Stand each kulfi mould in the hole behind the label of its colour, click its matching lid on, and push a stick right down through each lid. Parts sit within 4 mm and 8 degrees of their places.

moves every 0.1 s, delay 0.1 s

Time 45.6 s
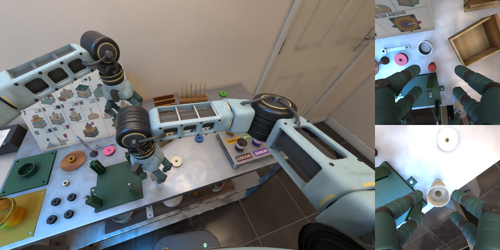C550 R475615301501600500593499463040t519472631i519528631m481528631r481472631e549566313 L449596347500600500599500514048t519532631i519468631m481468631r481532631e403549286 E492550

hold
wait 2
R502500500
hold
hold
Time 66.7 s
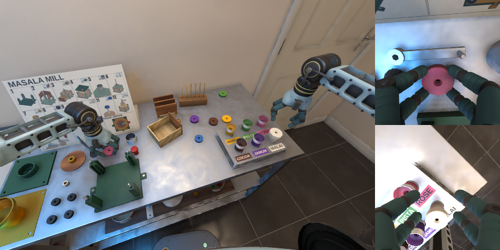C550 R598612355501600500585499447048t519468631i519532632m481532631r481467631e618557280 L417641336500600500597500522025t520521629i519479630m481480630r481521630e387566269 E492550

L527454505506504501500
R500499498 L540455507507505501500
L549459510507505501500e512486519
L555465511507506501500
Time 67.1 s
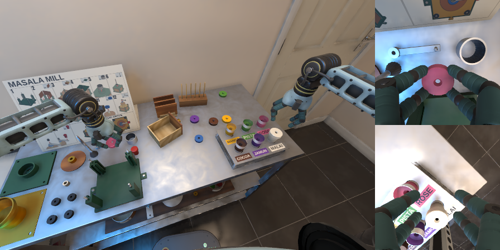C550 R598612355501600500585499447048t519468631i519532632m481532631r481467631e618557280 L426627339499600507598500518025t520521629i519479630m481480630r481521630e386562269 E492550

L558470512507506501500
L560473512507506501500
L561474512507506500500
L557476511507505500500
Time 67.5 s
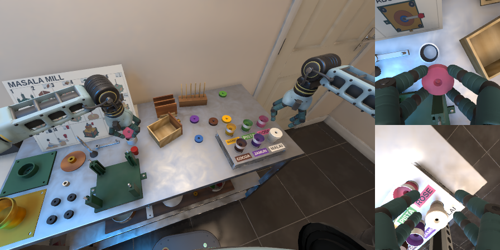C550 R598612355501600500585499447048t519468631i519532632m481532631r481467631e618557280 L446616343498599515599500511025t520521629i519479630m481480630r481521630e393558278 E492550

L549479509506504499500
L535485507505503499500
L519491503
L507497500
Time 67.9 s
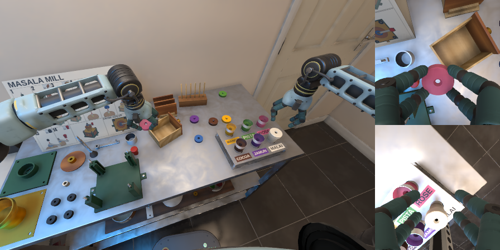C550 R598612354501600500585500447048t519468631i519532632m481532631r481467631e618557280 L462610347499598522600500506025t520521629i519479630m481480630r481521630e402556286 E492550

hold
hold
hold
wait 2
L498500499
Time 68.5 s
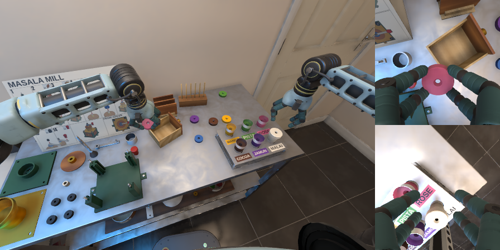C550 R598612355501600500585500447048t519468631i519532632m481532631r481467631e618557280 L463609347499597523600499506025t520521629i519479630m481480630r481521630e403556287 E492550

hold
Li501535481m501535481r501465481
Lt498479491i501535480m501535480r501465480
Li501535480m501535480r501465480
Li501535480m501534480r501465480
Li501535481m501535481r501465481
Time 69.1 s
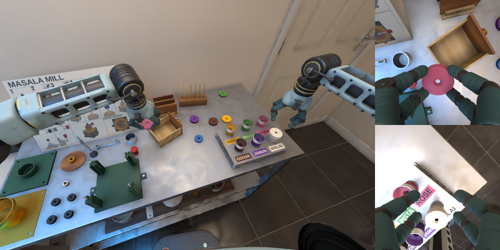C550 R598612354501600500585500447048t519468631i519532632m481532631r481467631e618557280 L463610347499597523600499506026t520521629i519479630m481480630r481521630e403556287 E492550

Li501535481m501535481r501465481 B500499499
Li501535481m501535481r501465481 B501495490
Li501535480m501535480r501465480 B503486474
Li502535480m502535480r502465480 B504476456
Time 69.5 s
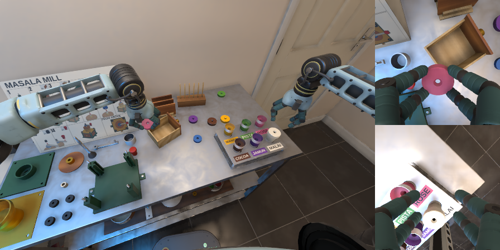C550 R598612355501600500585499447048t519468631i519532632m481532631r481467631e618557281 L463610347500597523600499506026t520521629i519479630m481480630r481521630e403556286 E492550

L505499500500500501500i502535480m502535480r502465480 B505468443
Li502535480m502535480r502465480 B505465436
Li502535480m502535480r502465480 B505465437
Li502535480m502535480r502465480 B504470445
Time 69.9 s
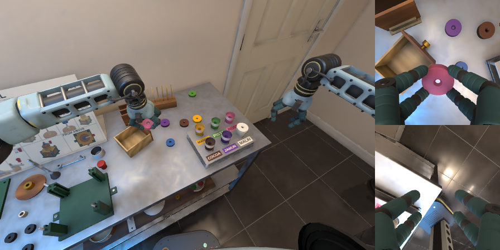C550 R598613354501600500585500447048t519468631i519532632m481532631r481467631e614557282 L463610347499597522600500506026t520521629i519480630m481480630r481521630e399556283 E492550

Li502535480m502535480r502465480 B503478460
Li502535480m502535480r502465480 B502489478
Li502535480m502535480r502465480 B502494488
Li502535480m502535480r502465480 B505491481
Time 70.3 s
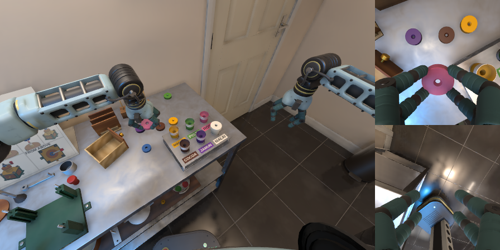C550 R596612354500600500585500447048t519468631i519532632m481532631r481468631e616557280 L462609347499597523600500506026t520521629i519480630m481480630r481521630e400556286 E492550

Li502535480m502535480r502465480 B509482463
Li502535480m502535480r502465480 B512474446
Li502535480m502535480r502465480 B514469437
Li502535480m502535480r502465480 B515468436
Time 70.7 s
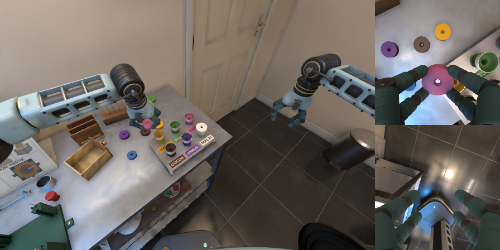C550 R598612355501600500585499447048t519468631i519532632m481532631r481468631e617557282 L464610347500597523600499506026t520521629i519480630m481480630r481521630e402556284 E492550

Li502535480m502535480r502465480 B514471442
Li502535480m502535480r502465480 B511478454
Li502535480m502535480r502465480 B506487472
Li502535480m502535480r502465480
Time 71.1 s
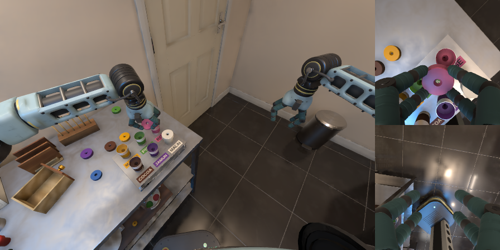C550 R597613354500600500585500447048t519468631i519532632m481532631r481468631e615556280 L462609346499597522600500506026t520521629i519480630m481480630r481521630e400556284 E492550

Li502535480m502535480r502465480
Li502535481m502535480r502465481
Li502535481m502535480r502465481
Li502535481m502535480r502465481
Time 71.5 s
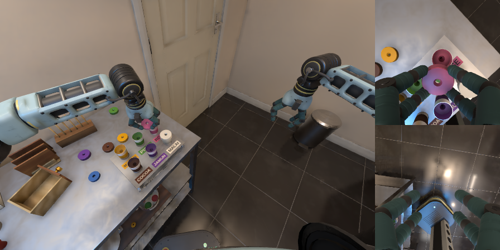C550 R598612355501600501585499448048t519468631i519532632m481532631r481468631e619557281 L463609347499597523600499506026t520521629i519479630m481480630r481521630e403556287 E492550

Li502535480m502535480r502465480
Li502535481m502535480r502465481
Li502535481m502535480r502465481
Li502535481m502535480r502465481
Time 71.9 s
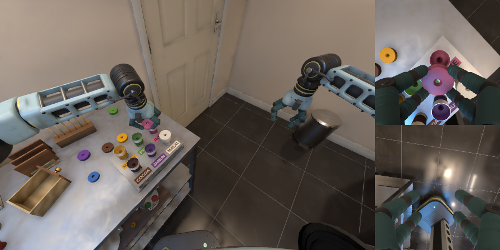C550 R597612354501600500585500447048t519468631i519532632m481532631r481468631e618557280 L463610347499597523600500506026t520521629i519479630m481480630r481521630e403556287 E492550

Li502535481m502535480r502465481
Li503535481m503535480r503464481
Lt498479492i503535481m503535480r503464481
L499500499i503535481m503535480r503464481
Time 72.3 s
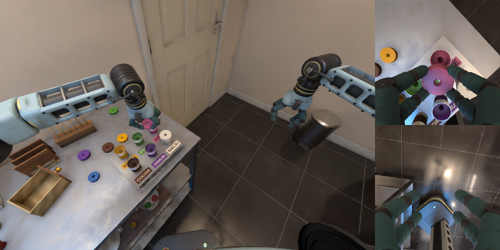C550 R598612355501600500585500447048t519468631i519532632m481532631r481468631e618557280 L463610347499597523600500506026t520521629i519479630m481480630r481521630e403556287 E492550

L501509503502500501500i503535481m503535480r503465481
L503520509504500502500i503535481m503535480r503464481
L504524512i503535481m503535480r503464480
L502519513i503535481m503535480r503464480
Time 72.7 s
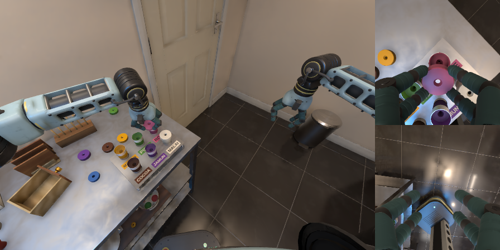C550 R598612355501600500585500447048t519468631i519532632m481532631r481468631e618557280 L464614349498597525600501506026t519521630i519480630m481480630r481521630e404557288 E492550

L500511512i503535481m503535480r503464480
L498505511i503535481m503535480r503464480
L498502508i503535481m503535480r503464480
L498502504i503535480m503535479r503464480
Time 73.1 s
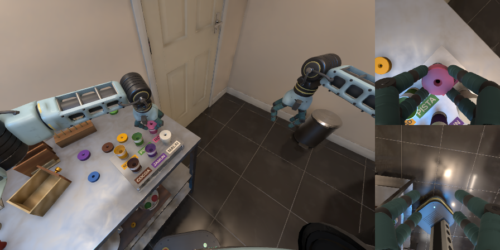C550 R598612354501600500585500447048t519468631i519532632m481532631r481468631e618557280 L464618353497597526600501506026t519521630i519480630m481480630r481521630e407559289 E492550

L499502502495500500500i503535480m503535479r503464480
L499502502488499499500i503535481m503535480r503464480
L499501502481500499500i503535481m503535480r503464480
L499502501479500498500i503535481m503535480r503464480
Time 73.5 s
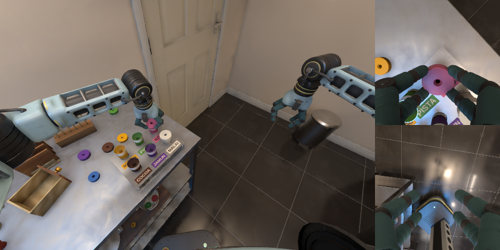C550 R598612355501600500585500447048t519468631i519532632m481532631r481468631e618557280 L464619355498598518600501506026t519521630i519480630m481480630r481521630e410560290 E492550

L500505499484500499500i503535481m503535480r503464480
L500508497i503535481m503535480r503464480
L499512497i503535481m503535480r503464480
L498513497i503535481m503535480r503464481
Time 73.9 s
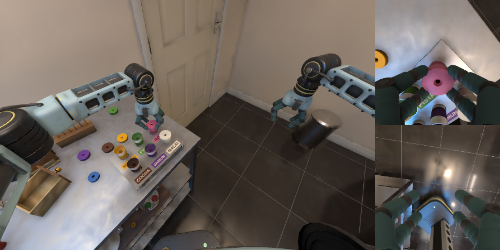C550 R598612354501600500585500447048t519468631i519532632m481532631r481468631e618557280 L464620354499600500600501506026t519521630i519480630m481480630r481521630e417560294 E492550

L499514498i503535481m503535480r503464481
Lt499478490m500534481r500465481
L499513499
hold
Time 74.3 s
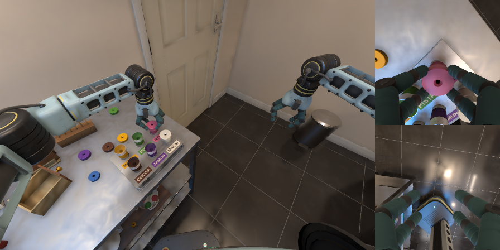C550 R597612355501600501585500447048t519468631i519532632m481532631r481468631e618557282 L464621356498600501600501506025t520521629i519480629m481480630r481521630e417561295 E492550

hold
hold
L499507498
L499503498t499484494i500528488m500527488r500473488
L499502498t500494498i500510497m500510497r500490497
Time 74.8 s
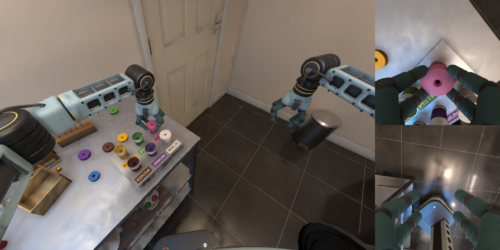C550 R597612355501600500585500447048t519468631i519532632m481532631r481468631e618557281 L464621355498600501600502506025t520520629i519479629m481480630r481520629e417561295 E492550

L499501498t500501500i500499500m500499500r500501500
Lt500503500i500497500m500497500r500503500
L499498498t499505500i500495500m500496500r500505500
L499490498500501499500t499509501i500492501m500490500r500509501
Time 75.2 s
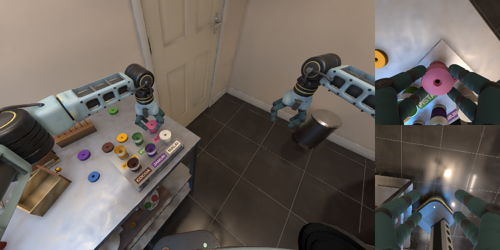C550 R598612355501600500585500447048t519468631i519532632m481532631r481468631e618557280 L464620354498600500600502506031t521524629i519476629m481477630r481523630e417561294 E492550

L497479498t499510501i500491501m500489500r500510501
L489473498500505500500t499506501i500494501m500492500r500507501
L478473498500508500500t499502501i500497501m500497501r500503501
L463482498500512500500
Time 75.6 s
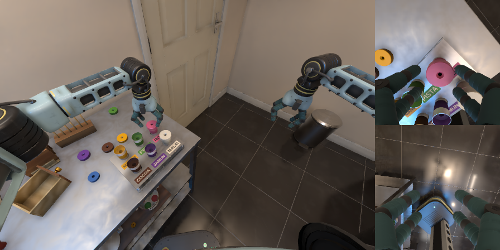C550 R598612354501600500585500447048t519468631i519532632m481532631r481468631e618557280 L462614354499600500600501503049t519533630i519468630m481468630r481532631e416558293 E492550

L450491497500515499500
L441501497500516500500
L439508497500517500500
L442518497500517500500
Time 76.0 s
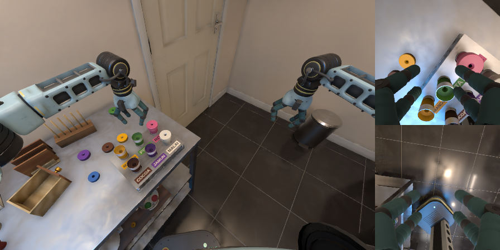C550 R598612354501600500585500447048t519468631i519532632m481532631r481468631e618557280 L446611354500600501599500485049t519532631i519468631m481468631r481532631e407556289 E492550

L448527497500517500500
L458539497499517500500
L468547498499516500500
L481547498500514500500
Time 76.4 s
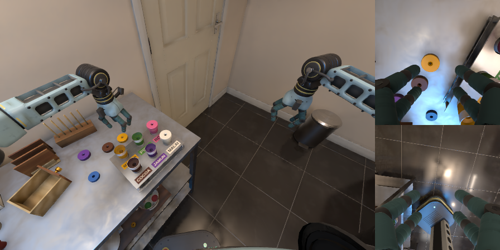C550 R598612355501600500585500447048t519468631i519532632m481532631r481468631e618557280 L429621353500600500594500466049t519532631i519468631m481468631r481532631e399560283 E492550

L490540499501510500500
L496526498501506500500
hold
L500503498
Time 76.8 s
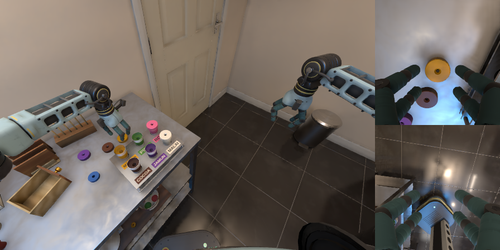C550 R598612354501600500585500447048t519468631i519532632m481532631r481468631e618557280 L425634353500600500589500455049t519532631i519468631m481468631r481532631e399565282 E492550

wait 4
L500499499
hold
hold
L500507500
L500514500
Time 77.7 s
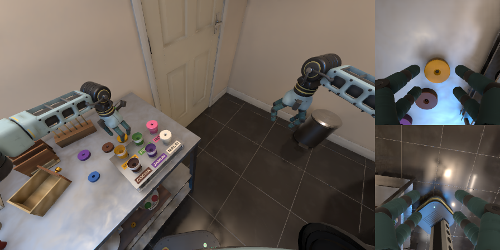C550 R598612354501600500585500447048t519468631i519532632m481532631r481468631e618557280 L426634353500600500589500455049t519532631i519468631m481468631r481532631e399565282 E492550

L500520500
L500520500500500501500t500494500i500506500m500506500r500494500
L500515499t500488500i500512500m500512500r500488500
L499509499t500494500i500506500m500506500r500494500
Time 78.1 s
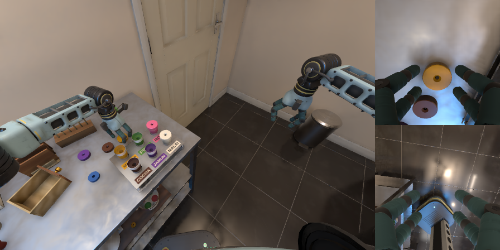C550 R598612354501600500585500447048t519468631i519532632m481532631r481468631e618557280 L426640354500600500589500455047t519531631i519468631m481468631r481531631e401568283 E492550

Lt500493498i500512497m500513497r500488497
Lt500484494i500525490m500526490r500475490
Lt500475489i500537481m500538480r500462480
Lt500475489i500536480m500537479r500462479
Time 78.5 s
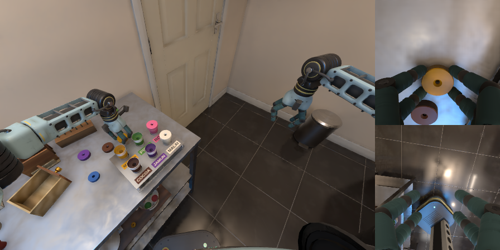C550 R598612354501600500585500447048t519468631i519532632m481532631r481468631e618557280 L426642354499600500589501455028t519522630i519478630m481478631r481523630e401569283 E492550

L500500498i500535481m500537480r500463480
Lt499481493i500532484m500533483r500466483
Lt499486495i500526488m500528487r500472487
Lt498483494i500530486m500531485r500468485
L499493498501500499500t498479491i500535481m500536480r500463480
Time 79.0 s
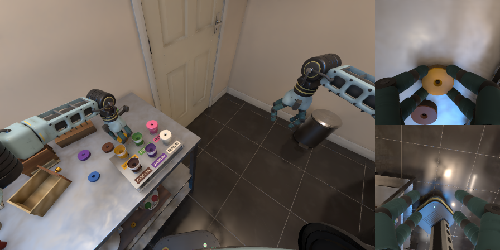C550 R598612355501600500585500447048t519468631i519532632m481532631r481468631e618557280 L426642354499600500589501455024t520520629i519480630m481479630r481521630e401569283 E492550

L499479498502500499500
L500462495504500498500t499481492i500532484m500533483r500466483
L501449490505500497500t499486496i500524490m500526489r500474489
L504444481506500496500t499485495i500526488m500528488r500472487
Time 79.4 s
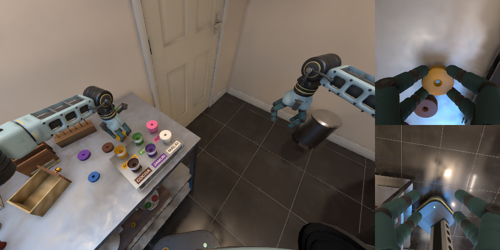C550 R598612354501600500585499447048t519468631i519532632m481532631r481468631e618557280 L426637353500600502589501455024t520520629i519480630m481479630r481521630e398566281 E492550

L506445472506500496500t499482493i500530485m500531485r500468484
L509452462506500496500t499479491i500533482m500535482r500464481
L511463452506500496500t499478490i500535481m500536480r500463479
L514475445506500496500
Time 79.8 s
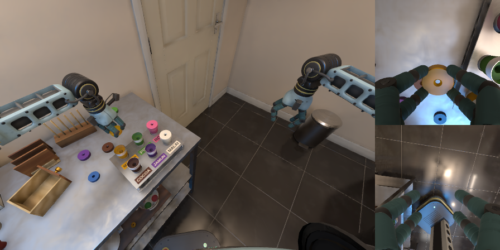C550 R598612354501600500585500447048t519468631i519532632m481532631r481468631e618557280 L428618346504599510589501455024t520520629i519480630m481479630r481521630e388560273 E492550

L515487440506500496500
L515496442505500496500
L513501449504500497500
L510503462
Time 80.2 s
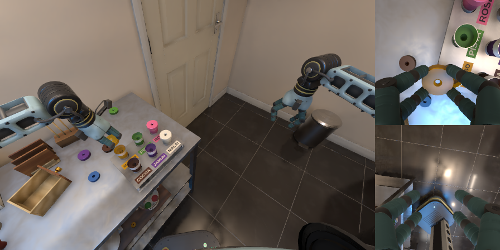C550 R598612355501600500585500447048t519468631i519532632m481532631r481468631e618557280 L433612327508598518589501455023t520519629i519480630m481479630r481521630e379558258 E492550

L505503478501500498500
hold
Lt498485495i501528487m501529487r501470486
Lt498487496i501524489m501526489r501473488
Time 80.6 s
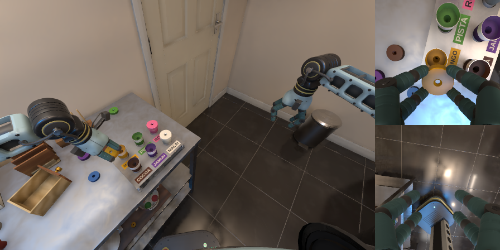C550 R598612355501600500585500447048t519468631i519532632m481532631r481468631e618557281 L435613318510597521589500455023t520519629i519480630m481479630r481521630e376558251 E492550

L500499499i501524489m501526489r501473488
L500500500i501524489m501526488r501473488
L502504506501500500500i501524489m501526488r501473488e502498507
L503509512502500500500i501524489m501526488r501473488
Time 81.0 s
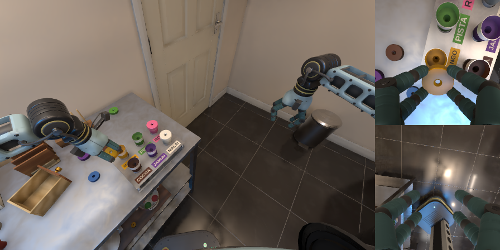C550 R598612355501600500585500447048t519468631i519532632m481532631r481468631e618557281 L435613318511597520589500455024t519520630i519480630m481479630r481522630e376558251 E492550

L505511514i501524489m501526488r501473488
L505510513502500500500i501524489m501526488r501473488
L505507511i501524489m501526488r501473488
L505504510i501524489m501526488r501473488
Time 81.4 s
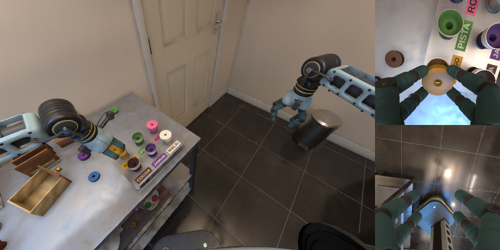C550 R598612355501600500585499447048t519468631i519532632m481532631r481468631e618557280 L437616322511597522589500455024t519520630i519480630m481479630r481522630e378558255 E492550

L503502507i501524489m501526488r501473488
L502502503499500501500i501524489m501526488r501473488
L501503501494499503500i501524489m501526488r501473488
L501503501488500506500i501524489m501526488r501473488
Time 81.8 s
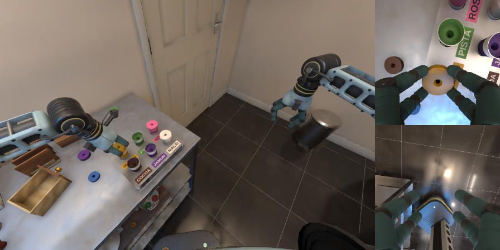C550 R598612355501600500585500447048t519468631i519532632m481532631r481468631e618557280 L438618325510597522589501455024t519520630i519480630m481479630r481522630e379559258 E492550

L501502502483500509500i501524489m501526488r501473488
L501502502482500509500i501524489m501526488r501473488
L501505500487500507500t499484494i501526488m501528487r501471486
L501509497t499486495i502524489m502526488r501473488
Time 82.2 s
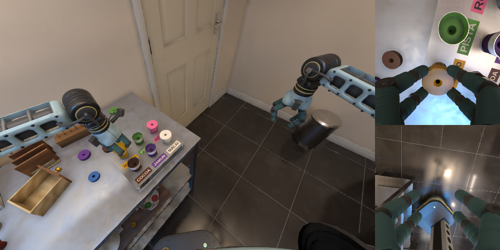C550 R598612355501600500585499447048t519468631i519532632m481532631r481468631e618557280 L438619326502600506589501455024t519520630i519480630m481479630r481522630e384559267 E492550

L501512496i502524489m502526488r502473488
L500514496i502524489m502526488r502473488
Lt499484494i502528487m502530486r502469485
L499513498t499480492i500532484m500534483r500466483
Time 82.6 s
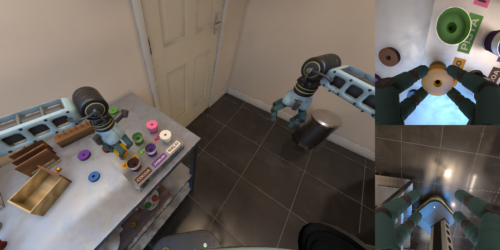C550 R598612355501600501585500447048t519468631i519532632m481532631r481468631e618557281 L439621326499600500589501455024t519520629i519479630m481478630r481521630e386560271 E492550

L498512499t499479491i500536481m500537480r500463480
hold
hold
hold
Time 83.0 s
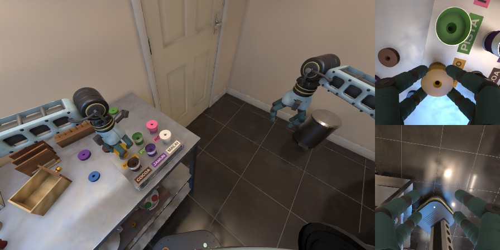C550 R597613355501600500585500447048t519468631i519532632m481532631r481468631e617557281 L438621326499600501589501455023t520519628i519479630m481478630r481521630e386560271 E492550

L499507498
L499503498t499485494i500528487m500529487r500471487
L499502498t500495498i500510497m500511497r500490497
L499501498t500501500i500499500m500499500r500501500
L499501498t500503500i500497500m500497500r500503500
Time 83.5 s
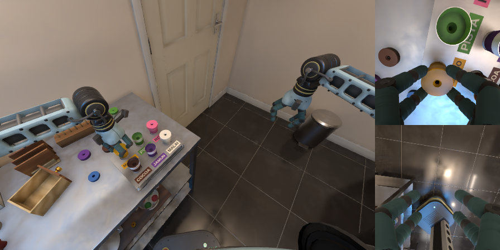C550 R598612355501600500585500447048t519468631i519532632m481532631r481468631e618557281 L439621326499600500589501455024t520519628i519479630m481478630r481521630e386560270 E492550

L499498498t500504500i500496500m500495500r500505500
L499489498t499510501i500492500m500492500r500509500
L497478500t499512503i500490501m500491501r500510501
L490472505t499508502i500494501m500494500r500506501
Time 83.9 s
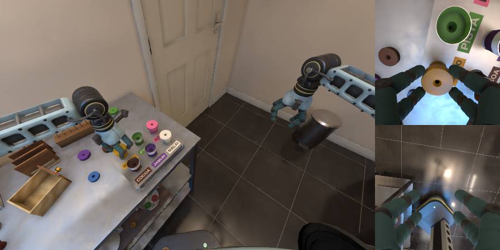C550 R598612355501600500585500447048t519468631i519532632m481532631r481468631e618557280 L439620325499600500589501455035t520524629i519474630m481473630r481526630e386560270 E492550

L480474511m500498501
L466484519t499500500
L455496526
L450511529
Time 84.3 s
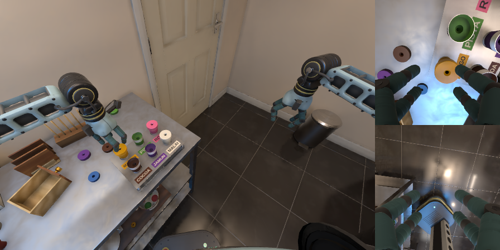C550 R598612355501600500585500447048t519468631i519532632m481532631r481468631e618557280 L433611329499600500589501455049t519532631i519468631m481467631r481533631e385557269 E492550

L452525527500500500500
L461540521
L471550515
L483551508
